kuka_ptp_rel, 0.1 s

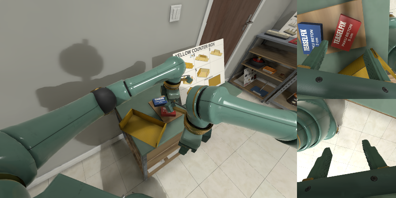R joints 78 23 -77 125 125 -131 67, 339 -58 143, 0 0 -100, 98 -20 0, 59. L joints 70 5 -59 69 102 -130 31, 541 29 95, -2 -1 -100, -93 -37 2, 70. Torso joints 325. Base. Head 16 47. Camera 148 21 540, 65 19 -73, 28 -96 0

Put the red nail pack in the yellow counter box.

L: PTP_REL {A1 -0.51, A2 -0.32, A3 0.15, A4 -0.56, A5 -1.14, A6 0.87, A7 -2.98}
